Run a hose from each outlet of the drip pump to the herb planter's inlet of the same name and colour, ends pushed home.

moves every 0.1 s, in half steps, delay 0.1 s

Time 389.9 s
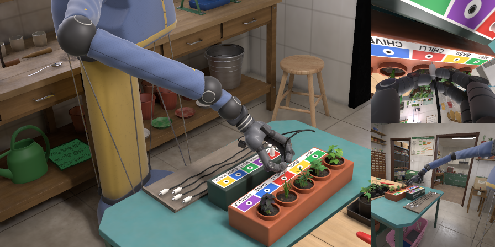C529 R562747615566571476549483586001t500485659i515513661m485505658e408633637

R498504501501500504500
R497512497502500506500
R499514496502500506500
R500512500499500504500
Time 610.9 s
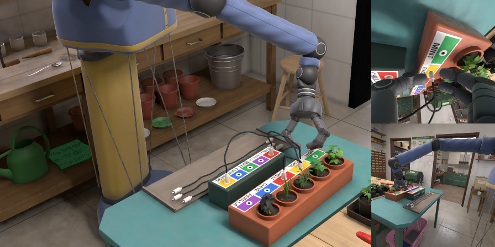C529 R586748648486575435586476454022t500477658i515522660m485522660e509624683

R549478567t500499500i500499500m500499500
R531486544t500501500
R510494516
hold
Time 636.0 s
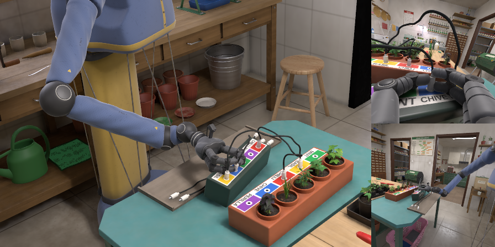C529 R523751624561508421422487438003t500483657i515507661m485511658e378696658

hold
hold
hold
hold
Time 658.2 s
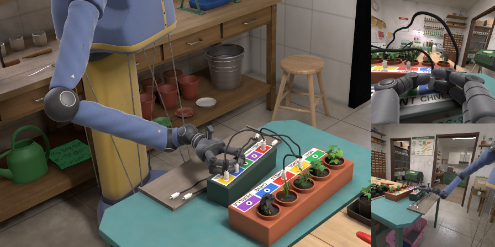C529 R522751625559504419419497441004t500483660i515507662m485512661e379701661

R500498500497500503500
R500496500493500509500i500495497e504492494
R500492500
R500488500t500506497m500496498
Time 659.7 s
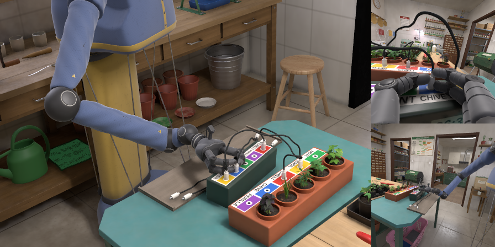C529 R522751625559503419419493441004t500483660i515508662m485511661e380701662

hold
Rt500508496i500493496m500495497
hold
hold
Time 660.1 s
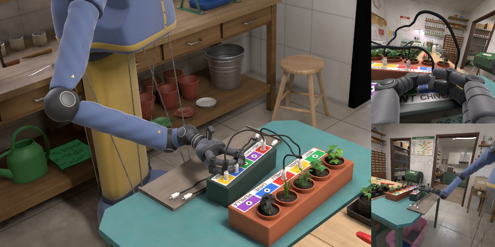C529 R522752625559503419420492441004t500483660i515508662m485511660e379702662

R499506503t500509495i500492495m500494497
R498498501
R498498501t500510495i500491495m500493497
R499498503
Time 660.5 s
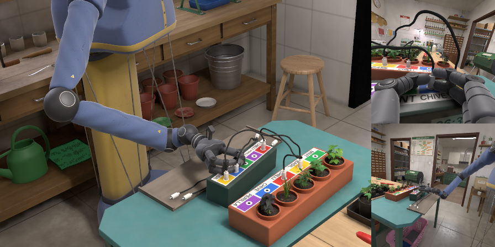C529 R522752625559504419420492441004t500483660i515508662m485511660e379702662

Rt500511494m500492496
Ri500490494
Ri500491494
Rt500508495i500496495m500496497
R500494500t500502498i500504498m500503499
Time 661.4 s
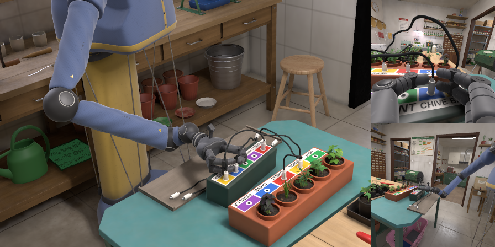C529 R524749624559503419419499441016t500480658i515518660m485519660e379701661

Rm500501500
hold
Rm500499500
R499496503t500501500
R499494503t500505500i500496500m500496500
Ri500495500m500495500
Rt500504500i500495500m500495500
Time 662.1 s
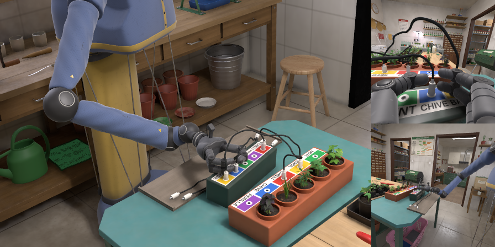C529 R524748624559503419419499441014t500481658i515518660m485518660e379701661

Rt500503500i500495500m500495500
Rt500503500i500495500m500501500
Rt500503500i500495500m500501500
Rt500498500i500495500
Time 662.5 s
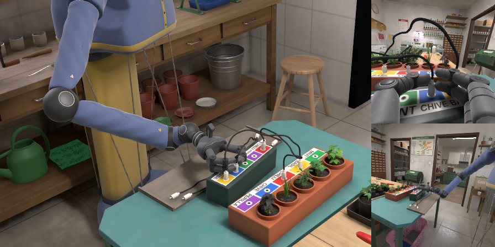C529 R523748624559503419419499441006t500485659i515512660m485515660e379701661

Ri500495500
Ri500495500
Ri500494500
Rt500503499i500498499m500498499
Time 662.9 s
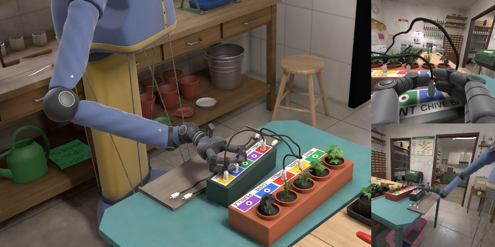C529 R523748624559503419419499441006t500482659i515506661m485516660e379701661

Rt500507497i500496497m500495498
Rt500511495i500493495m500491496
hold
Rt500509495
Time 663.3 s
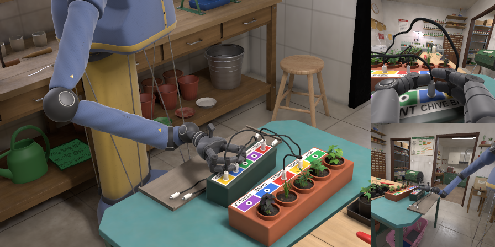C529 R524748624559503419419499441002t500485658i515505660m485514659e379701661

Rt500509495
Ri500493496m500492497
Rt500510495
hold
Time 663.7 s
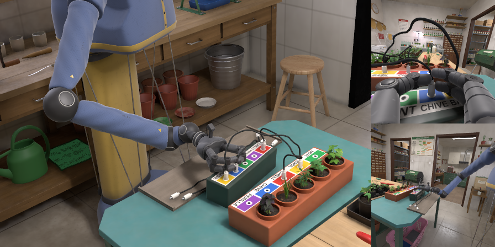C529 R524748624559503419419499441001t500486658i515505660m485514660e379701661

Rt500512493i500491494m500490495
R499502503t500513492i500489494m500488494
R499508504
R499512504t500513492
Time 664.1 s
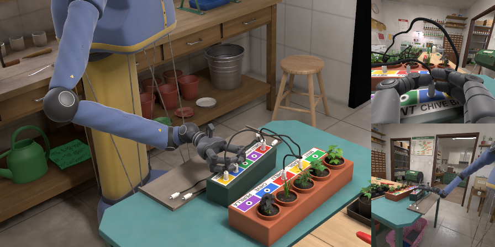C529 R523749624559503419419499441000t500487658i515505660m485514660e379701662

R498516505
R498518507
R498522507
hold
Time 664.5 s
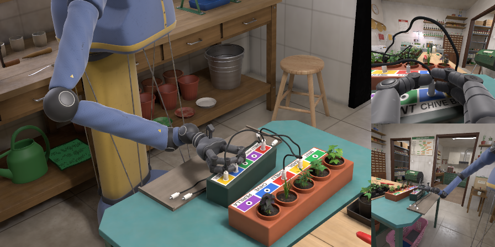C529 R523749624559503419419500441000t500487658i515504660m485514660e379702662

hold
hold
R499508503t500511494i500491495m500490495
R498498501t500509495i500493496m500491496e500492494
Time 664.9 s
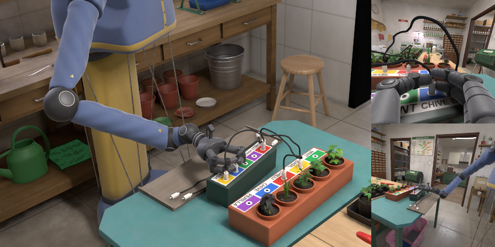C529 R523749624559503419419500441000t500487658i515504660m485514660e379702662

R499498503t500508496i500494497m500492497
R499498503t500507496i500495497m500493497
R499498503t500506497
Rm500494497
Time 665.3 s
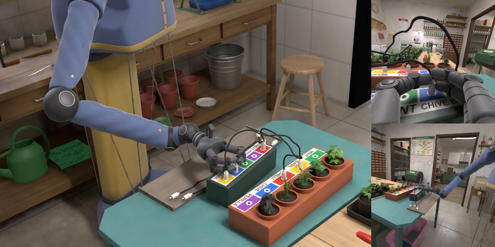C529 R523749624559503419419499441000t500486658i515504660m485514660e379701661

Ri500496497
Rt500507496i500495497m500493497
R499506503t500512493i500491494m500489494
R497514503t500516490i500487492m500486492
R496520506
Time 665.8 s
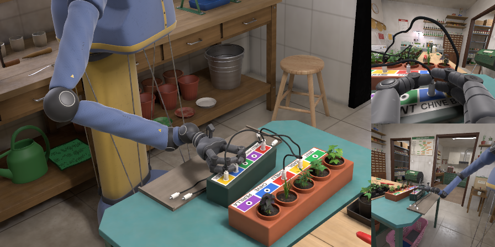C529 R523749624559503419419499441000t500486658i515504660m485514660e379701661

R496528506
hold
hold
R499512503t500514491i500489493m500487493
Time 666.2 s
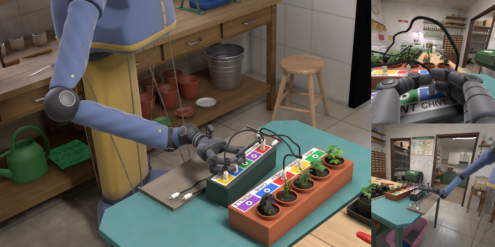C529 R523749624559502419419500441000t500487658i515504660m485514660e379702662

R500498500t500513493i500490494m500488494
R500496500t500508495i500496496m500492496
Rt500500499i500507499m500500499
R499496503t500494500i500514500m500505500
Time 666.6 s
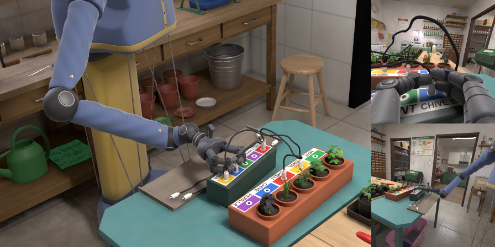C529 R523749624559504419419499441000t500486658i515505659m485514660e379701661

Rt500493501i500515501m500505500
Rt500493501i500512501m500505500
Rt500496501i500505501m500502501
Rt500499500i500501500m500501500
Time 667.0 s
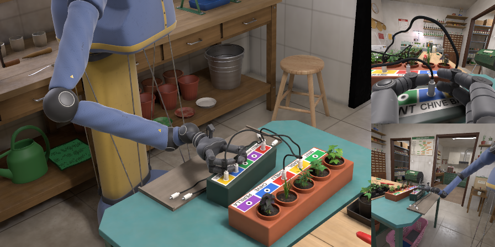C529 R523749623559503419419499441018t500479658i515520660m485519660e379701661

Ri500499500
Rt500501500
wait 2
R487494517t500499500i500501500m500501500
R476490534t500498500i500502500m500502500e478506510
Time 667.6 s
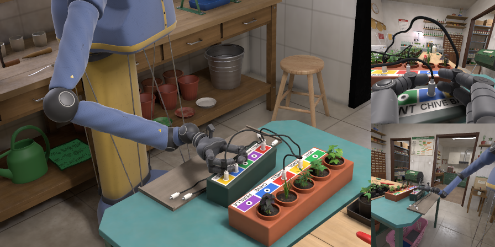C529 R523749625559503419419499441018t500479659i515519660m485520660e378701662

R469488549503498501500e459516521
R467488556505498502500m500501500e445522530
R463492568509496507500e442512527
R466498578512492511500
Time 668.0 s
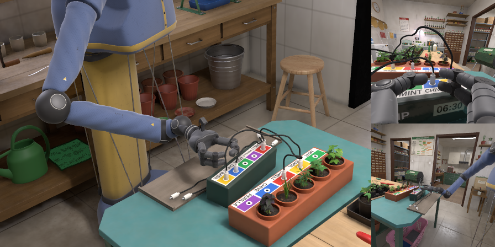C529 R515747637560509421421500439021t500478659i515521660m485521660e368705667

R484510582513490512500
R505526581515490514500
R524538579518490515500
R532542573518490515500e518512502
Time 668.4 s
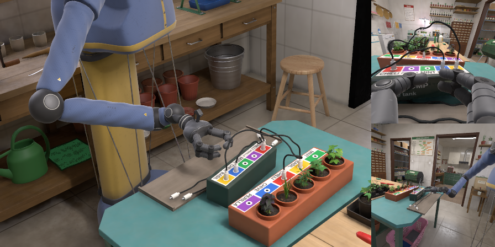C529 R515753654564524427425499434021t500478658i515521660m485521660e365706669

R535544570515490514500e522512501
R536544566515490514500e522512503
R522528545e513506500
R507506519503496503500e501494496
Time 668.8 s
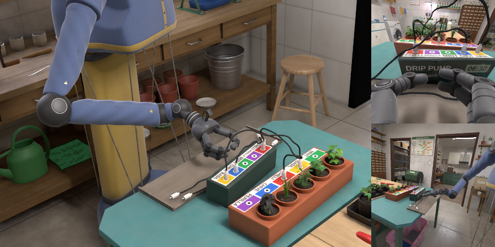C529 R522762666565537434429499430021t500478658i515521660m485521660e370711671

R499496504503498501500
hold
hold
R516510490
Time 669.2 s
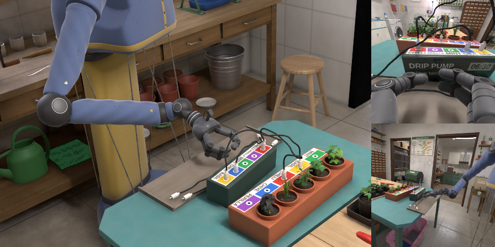C529 R522762667566538435430500429021t500478658i515521660m485521660e370710670

R528520477
R530520472
R525514474
R518506479
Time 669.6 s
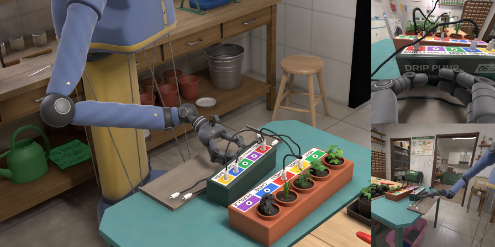C529 R529767660566538435429500429021t500478658i515521660m485521660e373710670

R513498483
R512496487e506486487
R516494484i500501502
R518494479
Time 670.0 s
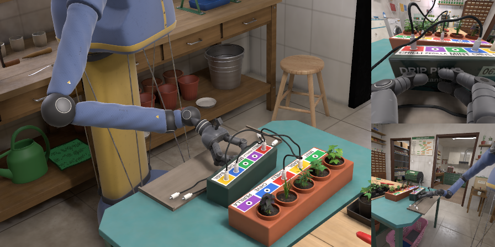C529 R530767658566537435430500429021t500477658i515520658m485521660e374709668

R519498476i500502504
R522500473
R522500473i500503503m500499499
R518498479t500503500i500502503m500497499
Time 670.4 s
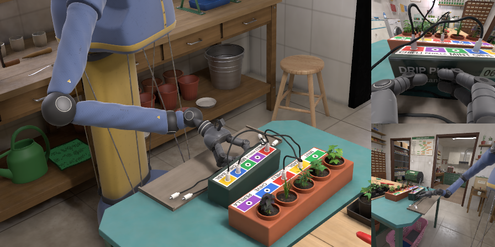C529 R533767655566537435430500429020t500477657i515518656m485521660e375709668

Rt500505499i500501503m500496499
Ri500501503m500497499
Ri500501503
R507496495
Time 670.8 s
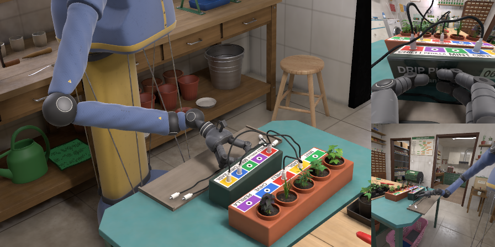C529 R533768653566537434429500429013t500481657i515516655m485518659e376709668

Rt500496502i500504503m500503501
Rt500496502i500505504
Ri500506505
Ri500506506m500502501
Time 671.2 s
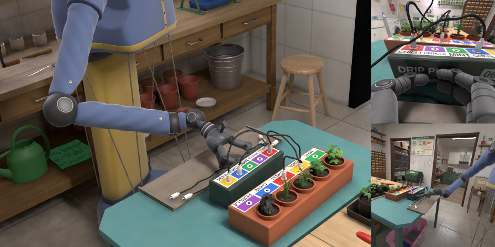C529 R534768653566537434429500429018t500478658i515517656m485520659e376709668

Ri500507506
Ri500508507
Ri500509507
Ri500510507
